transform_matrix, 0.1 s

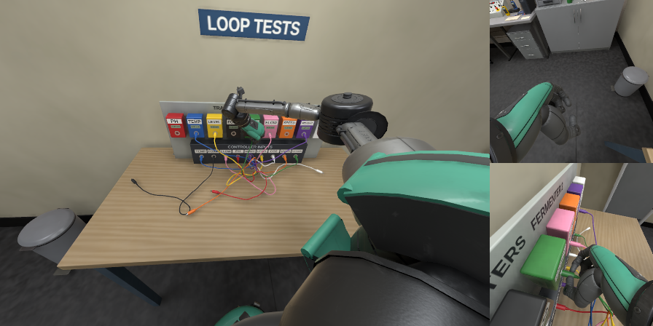R 551 -511 171, 42 -23 -88, -68 -72 -14, 2, tips 18 33 107, 19 56 108, 7 44 65, -10 42 58, -22 41 52. L 423 416 176, 37 -26 -89, -25 -95 17, 10, tips 18 -29 106, 18 -65 108, 6 -44 74, -10 -41 66, -22 -39 60. Base. Head -41 37. Camera 100 -57 558, 56 -52 -65, -65 -76 5
right matrix: 0.603 -0.678 0.421 0.551 -0.654 -0.722 -0.227 -0.511 0.458 -0.139 -0.878 0.171; gripper: 0.002; thumb: 0.018 0.033 0.107; index: 0.019 0.056 0.108; middle: 0.007 0.044 0.065; ring: -0.010 0.042 0.058; little: -0.022 0.041 0.052
left matrix: 0.895 -0.251 0.369 0.423 -0.159 -0.952 -0.261 0.416 0.417 0.175 -0.892 0.176; gripper: 0.010; thumb: 0.018 -0.029 0.106; index: 0.018 -0.065 0.108; middle: 0.006 -0.044 0.074; ring: -0.010 -0.041 0.066; little: -0.022 -0.039 0.060
base: 0.000 0.000 0.000
head: -0.708 0.644

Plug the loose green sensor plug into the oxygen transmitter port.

right matrix: 0.603 -0.678 0.421 0.550 -0.654 -0.722 -0.227 -0.510 0.457 -0.138 -0.879 0.171; gripper: 0.000; thumb: 0.017 0.036 0.106; index: 0.020 0.053 0.106; middle: 0.007 0.044 0.066; ring: -0.010 0.042 0.059; little: -0.021 0.041 0.053
left matrix: 0.895 -0.251 0.370 0.423 -0.159 -0.952 -0.261 0.416 0.417 0.175 -0.892 0.176; thumb: 0.018 -0.030 0.107; middle: 0.006 -0.043 0.074; ring: -0.010 -0.041 0.065; little: -0.021 -0.039 0.060
